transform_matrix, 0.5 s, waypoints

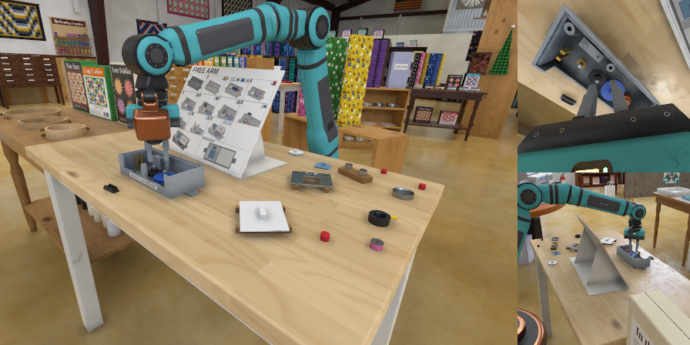R 803 -159 62, 0 1 -100, -78 62 1, 25. Base. Camera 1200 398 277, -78 -51 -36, -56 83 4
matrix: -0.625 -0.781 -0.002 0.803 -0.781 0.625 0.006 -0.159 -0.003 0.005 -1.000 0.062; gripper: 0.025
base: 0.000 0.000 0.000

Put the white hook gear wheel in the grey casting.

matrix: -0.625 -0.781 -0.001 0.708 -0.781 0.625 0.004 0.023 -0.002 0.003 -1.000 0.110; gripper: 0.032
